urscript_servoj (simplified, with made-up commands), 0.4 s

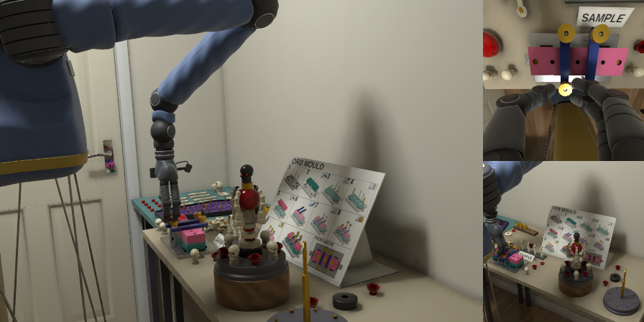R joints 99 -4 -125 124 -56 -10 -55, 421 111 105, -1 -2 -100, -5 -100 2, 27, tips 0 -26 176, 15 24 178, -15 24 177. Torso joints 837. Base. Camera 53 -1442 505, 37 92 -15, 92 -38 -5
servoj([1.7250, -0.0734, -2.1753, 2.1617, -0.9831, -0.1736, -0.9611])
rq_move(210)
set_thumb([0.000, -0.026, 0.176])
set_index([0.015, 0.024, 0.178])
set_middle([-0.015, 0.024, 0.177])
set_torso([0.837])
set_base([0.000, 0.000, 0.0000])

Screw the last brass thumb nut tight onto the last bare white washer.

servoj([1.7780, -0.1174, -2.2329, 2.1771, -0.9024, -0.1861, -1.7401])
rq_move(209)
set_torso([0.839])
set_base([0.000, 0.000, -0.0002])
